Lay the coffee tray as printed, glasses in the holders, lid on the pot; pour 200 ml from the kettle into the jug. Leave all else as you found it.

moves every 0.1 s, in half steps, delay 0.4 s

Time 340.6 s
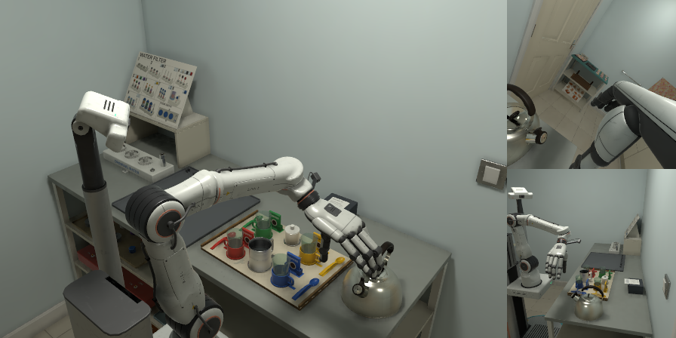C529 R564712509521597485579474444136t521485675i529642679m506649678r482650672l460647646e447642463

hold
hold
hold
hold
hold
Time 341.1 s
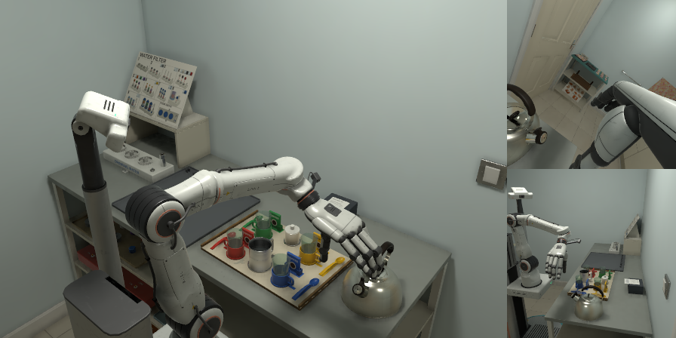C529 R564712509521597485579474444136t521485675i529642679m506649678r482650672l460647646e447642463

hold
hold
hold
hold
hold
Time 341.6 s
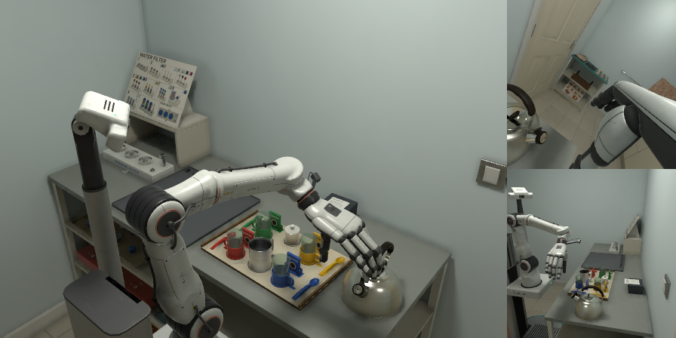C529 R564712509521597485579474444136t521485675i529642679m506649678r482650672l460647646e447642463

hold
hold
hold
hold
hold
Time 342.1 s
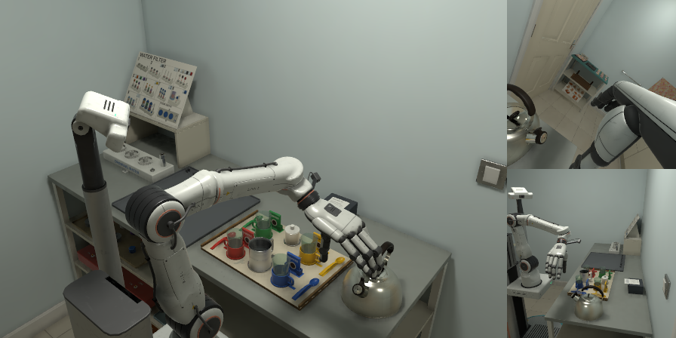C529 R564712509521597485579474444136t521485675i529642679m506649678r482650672l460647646e447642463

hold
hold
hold
hold
hold
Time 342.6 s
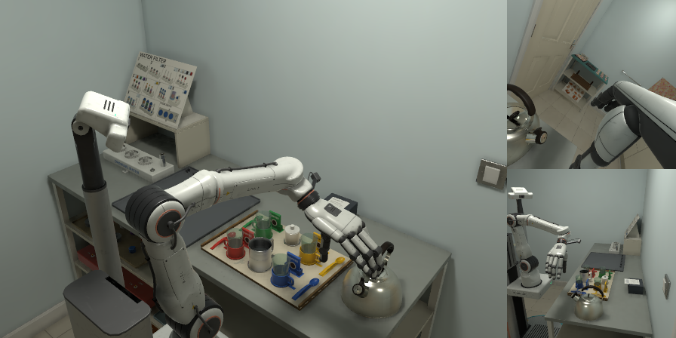C529 R564712509521597485579474444136t521485675i529642679m506649678r482650672l460647646e447642463

hold
hold
hold
hold
hold
